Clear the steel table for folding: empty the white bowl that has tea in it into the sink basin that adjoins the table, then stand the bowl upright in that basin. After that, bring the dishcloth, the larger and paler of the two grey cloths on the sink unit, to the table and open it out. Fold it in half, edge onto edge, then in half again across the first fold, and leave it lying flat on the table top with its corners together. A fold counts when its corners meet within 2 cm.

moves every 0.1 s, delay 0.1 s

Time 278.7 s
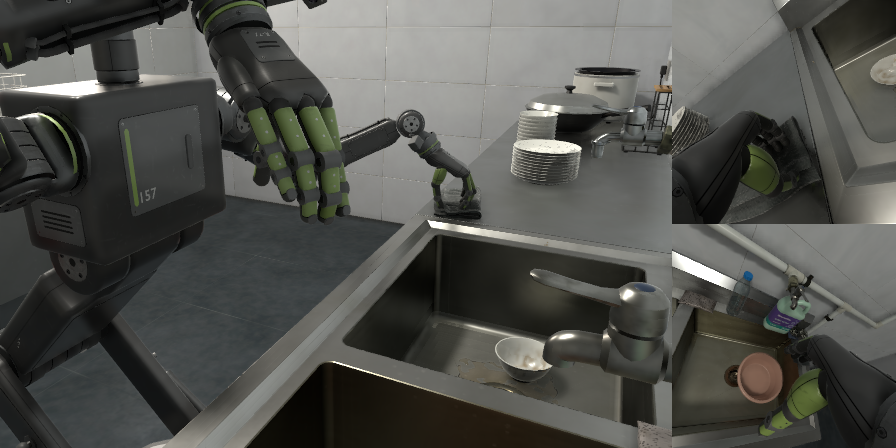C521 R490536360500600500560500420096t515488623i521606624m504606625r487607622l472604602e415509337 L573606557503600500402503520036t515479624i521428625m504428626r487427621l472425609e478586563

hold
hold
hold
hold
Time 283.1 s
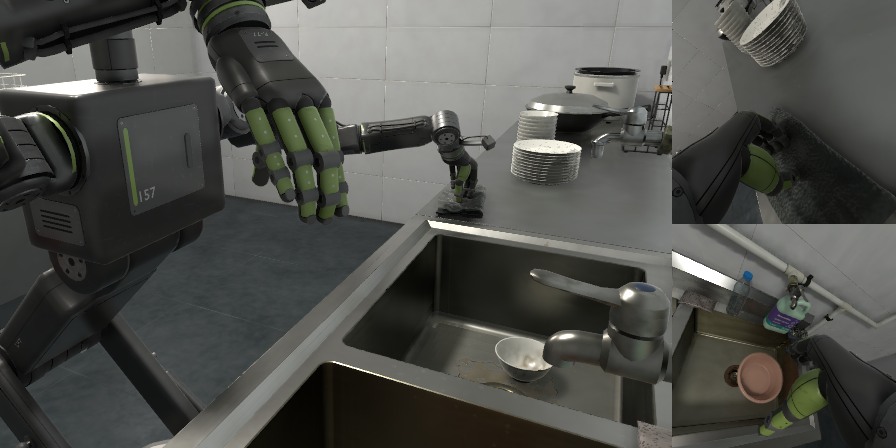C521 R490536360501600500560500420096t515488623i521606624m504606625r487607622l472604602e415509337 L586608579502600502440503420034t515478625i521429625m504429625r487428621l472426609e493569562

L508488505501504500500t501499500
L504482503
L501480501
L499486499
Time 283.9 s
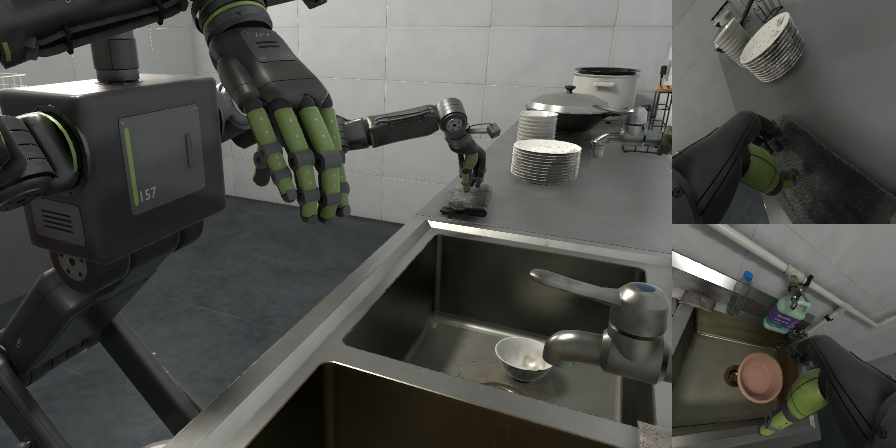C521 R490537360500600500560500420096t515488623i521606624m504606625r487607622l472604602e415509337 L590602581502600503435503424034t515478625i521429625m503429625r487428621l472426609e497566561

L491487516500493499500t500489498i500505499m501503499
L486481526500489499500t500495499i500503500m500502500l500502500
L484479531500487500500t500501500i500501500
L486481527500488500500
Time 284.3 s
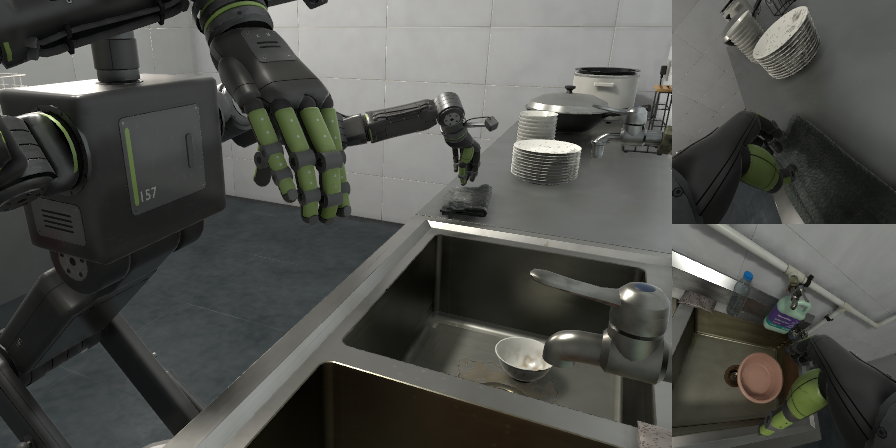C521 R490537360500600500560500420096t515488623i521606624m504606625r487607622l472604602e415509337 L587597588502600503443503418024t515470624i521432625m504431625r487431621l472428609e496564563

L490486518501492500500i500499500
L494492509501496500500
hold
hold
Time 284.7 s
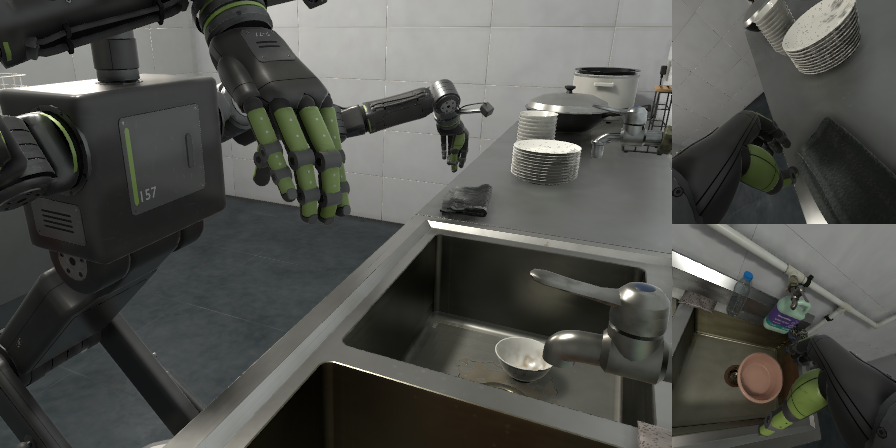C521 R490536360500600500560500420096t515488623i521606624m504606625r487607622l472604602e415509337 L583592596502600503454504411029t515475624i521431625m504431625r487431621l472428609e495560564

hold
L503504501500498500500i500501500m500501500l500501500
L508510503499495500500
L514517505498493500500
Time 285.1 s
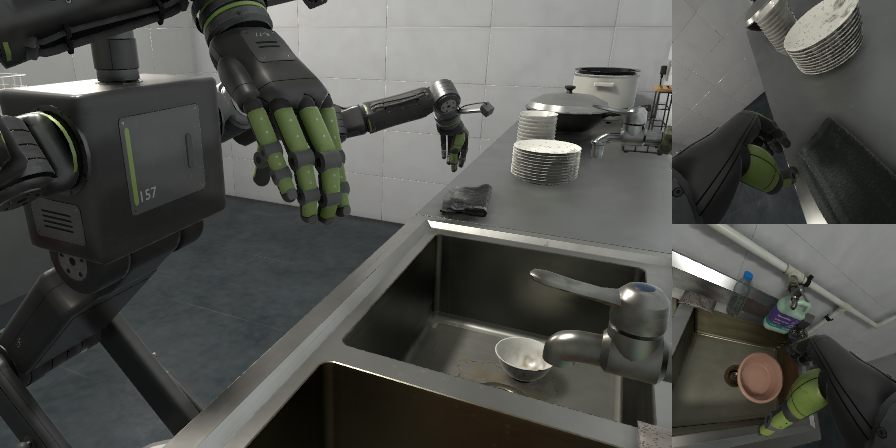C521 R490536360500600500560500420096t515488623i521606624m504606625r487607622l472604602e415509337 L583593597502600503455504411029t515475624i521431625m504431625r487431621l472428609e496561563

L516521506498492501500
L513519504499494501500
L508515502500496500500
L503514501
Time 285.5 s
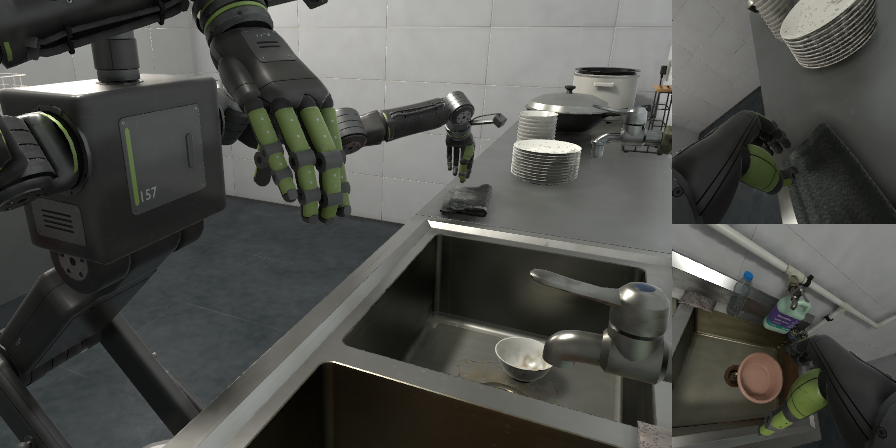C521 R490537360500600500560500420096t515488623i521606624m504606625r487607622l472604602e415509337 L589601599500600500464500407028t515475624i521432625m504432625r487431621l472429609e507561553

L501513501
L500513500500499500500
L499511500
L499506499
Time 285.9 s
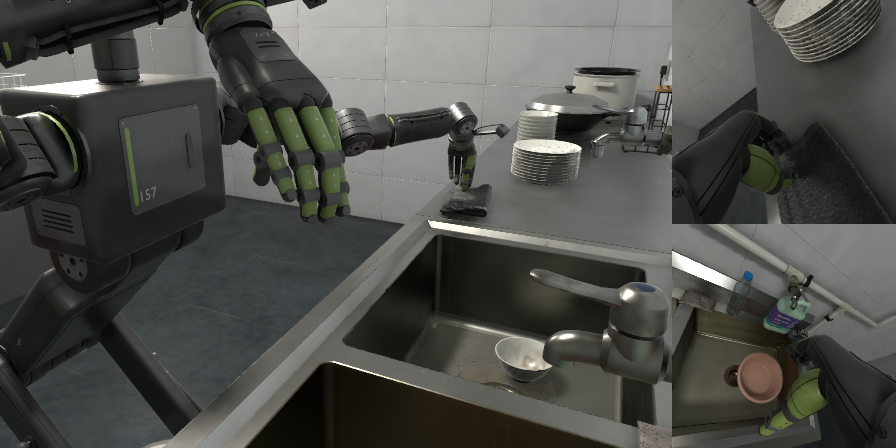C521 R490536360500600500560500420096t515488623i521606624m504606625r487607622l472604602e415509337 L591608600500600500467500406028t515475624i521432625m504432625r487431621l472429609e510561549

hold
hold
hold
Lt500496500i500505500m500505500r500504500l500505500
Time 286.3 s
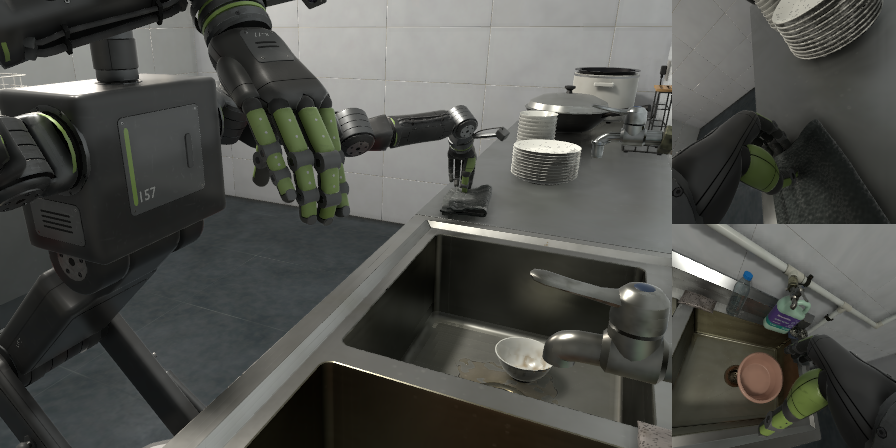C521 R490537360500600500560500420096t515488623i521606624m504606625r487607622l472604602e415509337 L591609599500600500467500406027t515474624i521432625m504432625r487431621l472429609e511561548

L498502498
Li500505500m500505500r500504500l500505500
L498502499t500496500i500505500m500505500r500504500l501506500
L498502499t500496500i500505500m500505500r500504500l501506500
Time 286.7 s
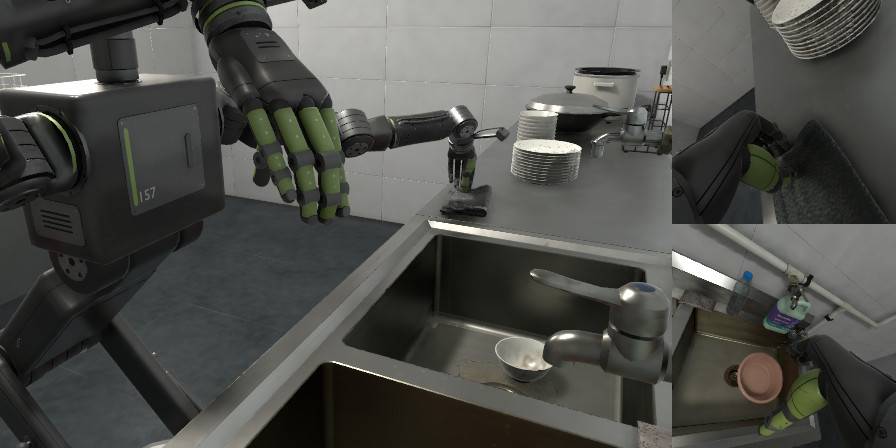C521 R490537360500600501560500420096t515488623i521606624m504606625r487607622l472604602e415509337 L591609599500600500467500406020t515472624i521437625m504437625r487434621l472434609e510561548

L498502498i500505500m500505500r500504500l500506500
Lt500496500i500505500m500505500r500504500l500506500
L498502499t500496500i500505500m500505500r500504500l500506500
L498502498t500495500i500506500m500506500r500504500l500506500
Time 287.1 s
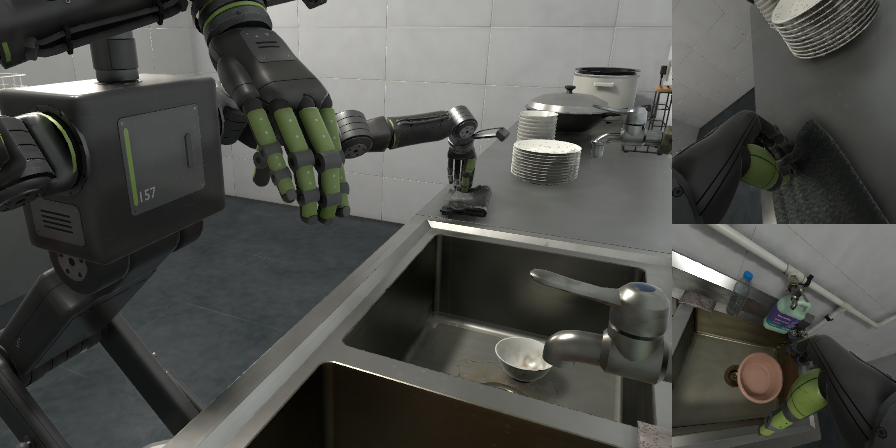C521 R490537360500600501560500420096t515488623i521606624m504606625r487607622l472604602e415509337 L590609598500600500467500406012t515469624i521442626m504442626r487439621l472441609e509562549

Lt500495500i500506500m500506500r500505500l500506500
L498503499t500494500i500507499m500506499r500505500l500506500
L498503499t500499500i500508498m500507499r500505500
Lt501489497i499508497m501505498r500508500
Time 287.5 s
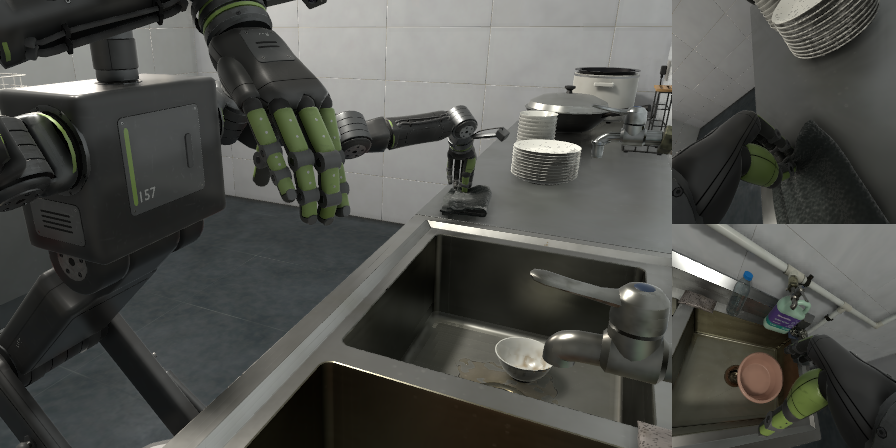C521 R490537360500600501560500420096t515488623i521606624m504606625r487607622l472604602e415509337 L590609598500600500467500406006t515467625i521446627m503446627r487445621l472448610e509563549

L498503499t503472489i498517493m501509495
L497499496t505458479i497524488m502513492
L497494493t506456476i497526487m501514492
L496489491m502513493
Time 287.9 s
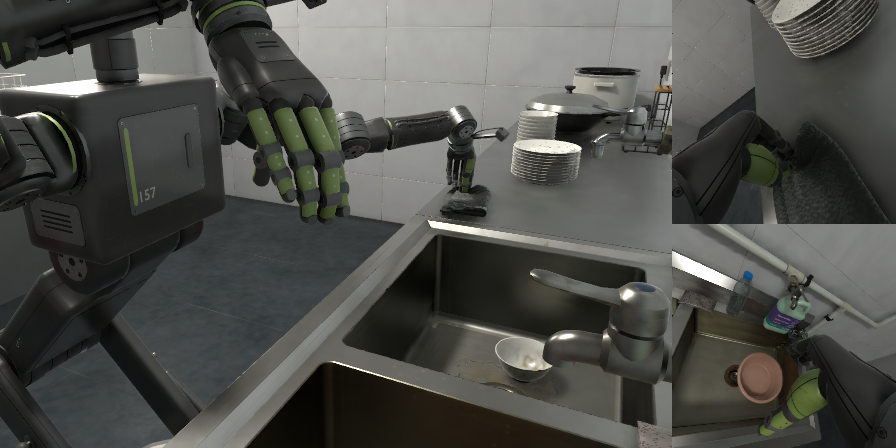C521 R490537360500600500560500420096t515488623i521606624m504606625r487607622l472604602e415509337 L590609597500600500467500406000t516464624i522448626m503449626r487452622l472451610e508563550

L495485490
L495485490t505458476i496528486m500514493
L496488492
L497492496
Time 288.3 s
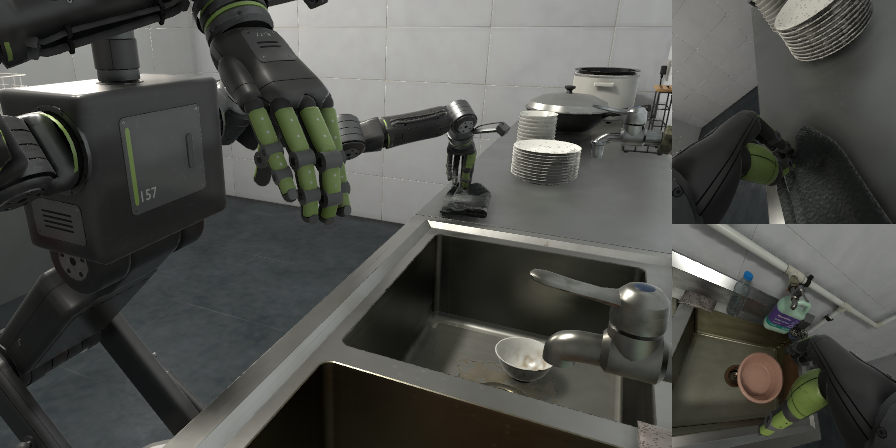C521 R490536360500600500560500420096t515488623i521606624m504606625r487607622l472604602e415509337 L589604594500600500467500406000t516463624i522447626m505450626r487453621l472451610e505564553

hold
Lt505457475
hold
hold
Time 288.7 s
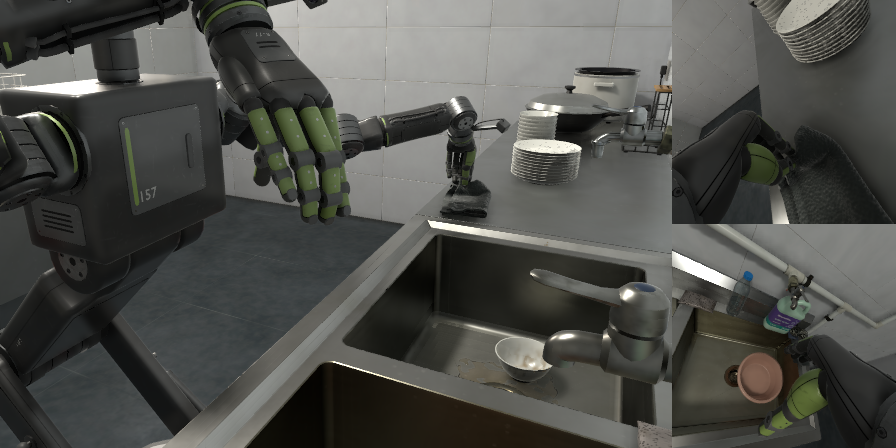C521 R490537360500600500560500420096t515488623i521606624m504606625r487607622l472604602e415509337 L588603593500600500467500406000t516463624i522447626m502452625r487453621l472451610e505564554

hold
hold
L498498500
hold
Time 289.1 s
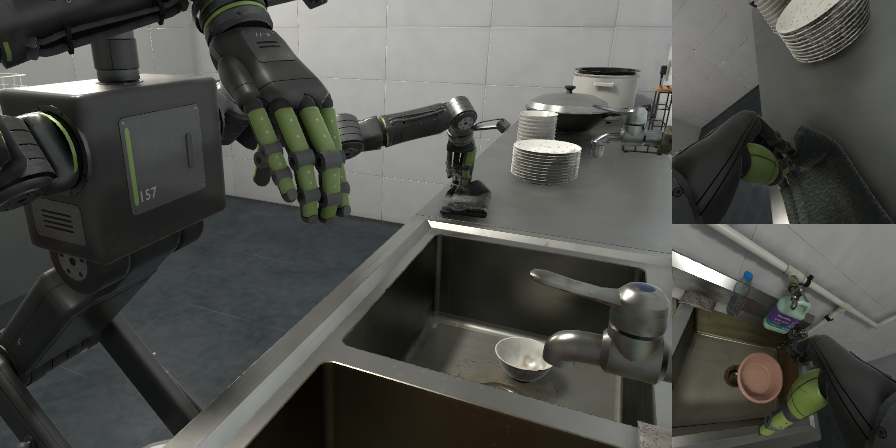C521 R490537360500600500560500420096t515488623i521606624m504606625r487607622l472604602e415509337 L588603593500600500467500406000t516463624i522447626m502452625r487453621l472451610e505564554

hold
hold
L497492495502500499500
L496486490504500498500
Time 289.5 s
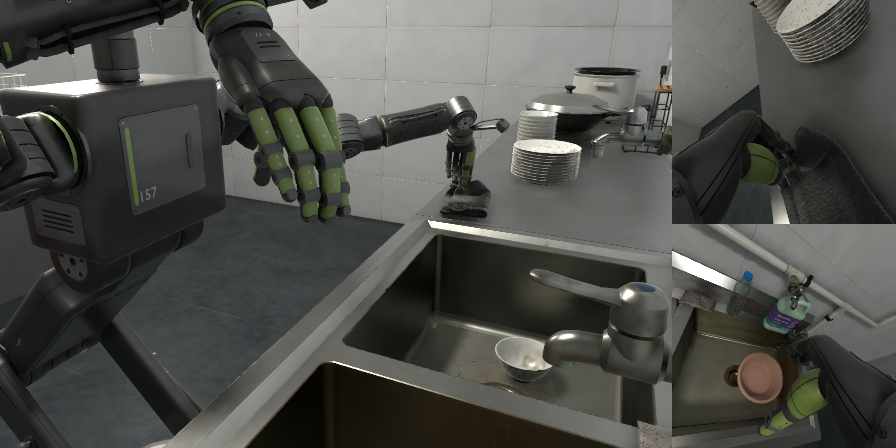C521 R490537360500600500560500420096t515488623i521606624m504606625r487607622l472604602e415509337 L588602593500600500467500406000t516463624i522447626m502452625r487453621l472451610e505564554

L494480485506500498500e491498511
L493476481507500498500i496528485e491496511
L492476479509500497500e491499509
L491480476509500497500
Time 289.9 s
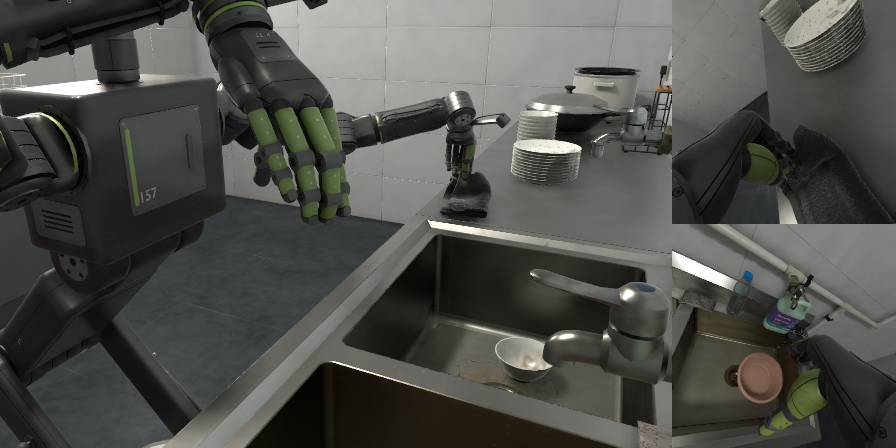C521 R490537360500600500560500420096t515488623i521606624m504606625r487607622l472604602e415509337 L587595587503600509467509406000t516463624i522447626m502451626r487453621l472451610e501564558

L490489473510500496500i496529485
L490498471511500496500
L490507470511500496500
L490511471511500496500
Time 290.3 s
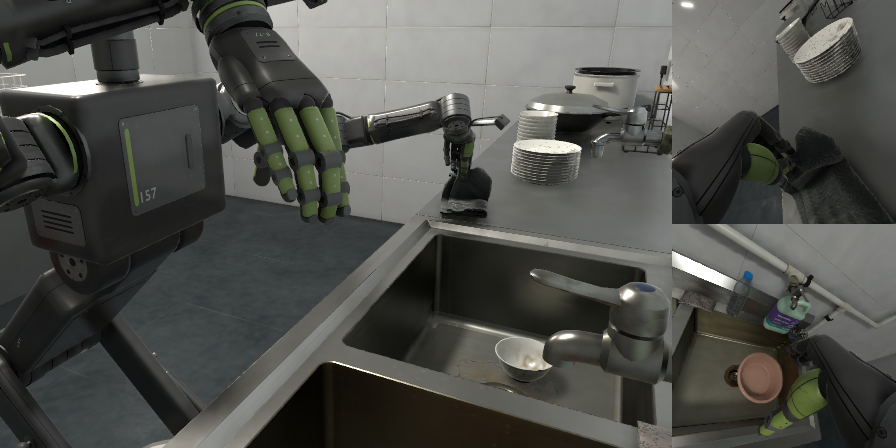C521 R490536360500600500560500420096t515488623i521606624m504606625r487607622l472604602e415509337 L584590578508597522468523408000t516462624i522446627m502451626r487453621l472451610e498566561

L491510477509500497500t505459476
L494506484506500498500
L497503492
L498500497
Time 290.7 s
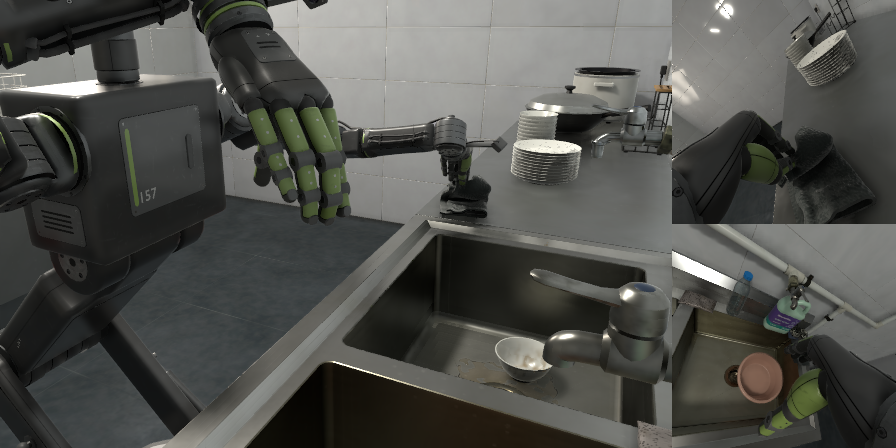C521 R490537360500600500560500420096t515488623i521606624m504606625r487607622l472604602e415509337 L580594567513592537469539413000t516461624i522446627m502451626r487453621l472451610e497570559

hold
hold
L496502497501499500500
L493507493502497500500
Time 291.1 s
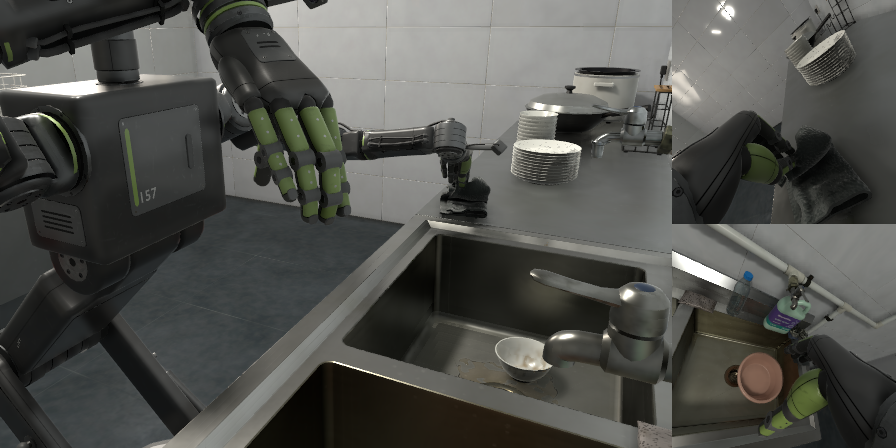C521 R490537360500600500560500420096t515488623i521606624m504606625r487607622l472604602e415509337 L580595567513592537469539413000t516461624i522446627m502451626r487453621l472451610e497571559

L492511491502497499500
L492511491502497499500
L493512492502497500500m504513492
L495512492
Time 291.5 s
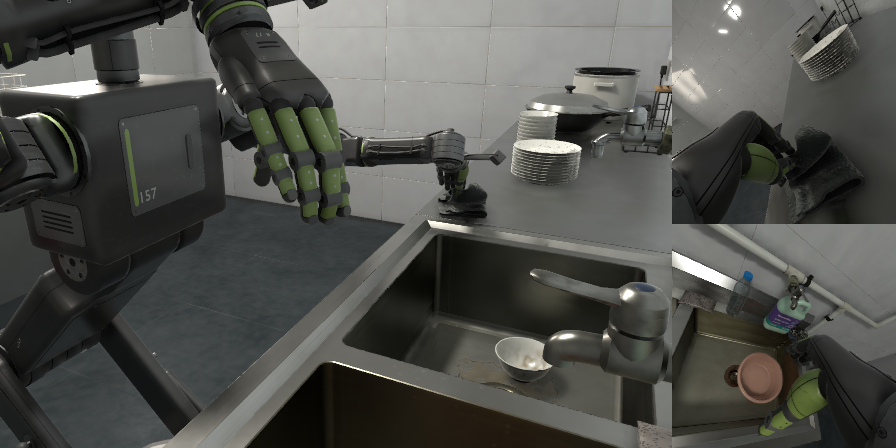C521 R490537360500600500560500420096t515488623i521606624m504606625r487607622l472604602e415509337 L577599564512591540473542413000t516461624i522446627m502451626r487453621l472451610e497574557

L496512493501498499500
L496509495
L497505497
L498501498
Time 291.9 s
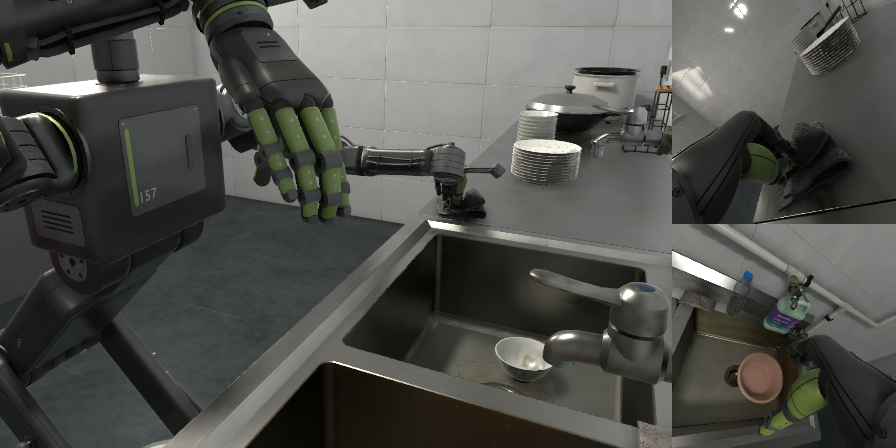C521 R490537360500600500560500420096t515488623i521606624m504606625r487607622l472604602e415509337 L576604561512590542476544413000t516461624i522446627m502450626r487453621l472451610e497577555

hold
hold
L499500500
Lt505460477i496529486
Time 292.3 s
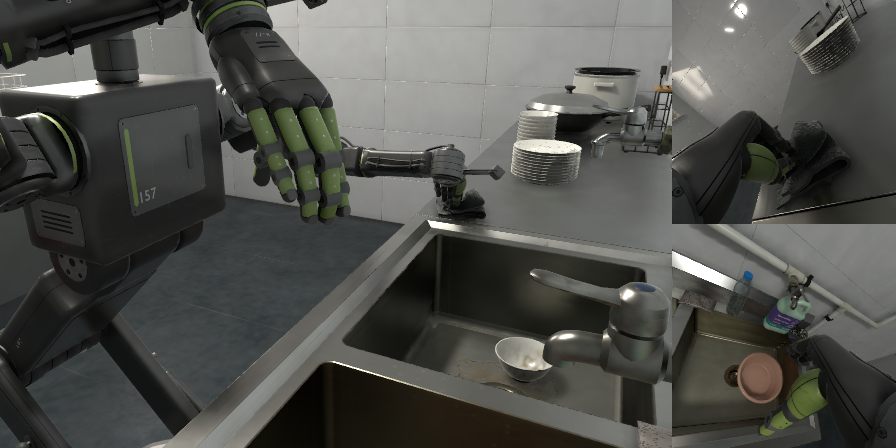C521 R490537360500600500560500420096t515488623i521606624m504606625r487607622l472604602e415509337 L576605561512590542476544413000t516461624i522446627m502450626r487453621l472451610e497578555

Lt502474487i497517493m502504496r500493501l499494501
Lt500499497i499497498m501490499r499486501l498484501
Lt499515500i500485499m500481500r499479500l499477500
Lt499520501i502483499m501480500r501484500l501485499
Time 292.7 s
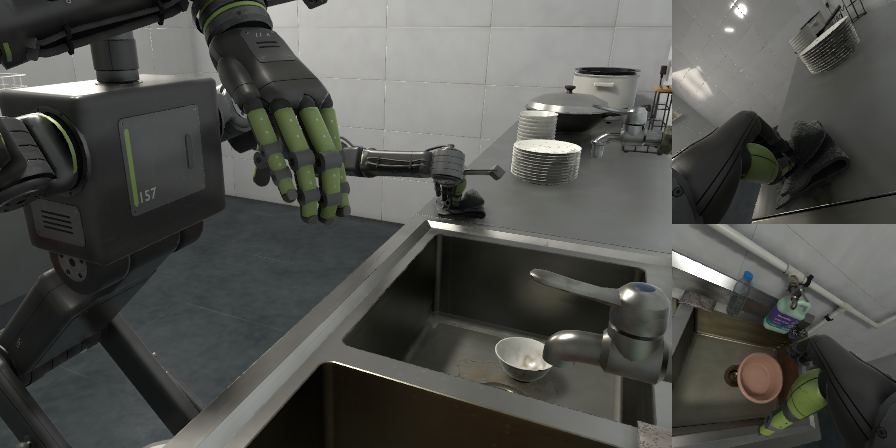C521 R490537360500600500560500420096t515488623i521606624m504606625r487607622l472604602e415509337 L576605560512590542476544413000t516460623i519444627m502447626r487447622l471445610e497578555

Lt499522502i501484498m502483499r501491499
Lt499516500i500493499m502494499r501494500l502496499
Lt500508500i500499500
Lt500504500i500502501m500502501
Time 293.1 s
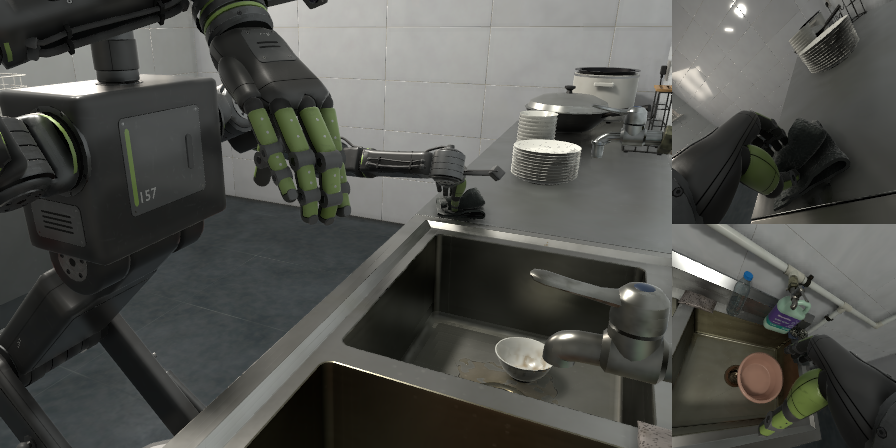C521 R490537360500600500560500420096t515488623i521606624m504606625r487607622l472604602e415509337 L576605561512590542476544413039t515480624i521427625m504427625r488431622l472430609e497578555

Lt500501501
Lt500500501
Lt500499501
Lt500498501
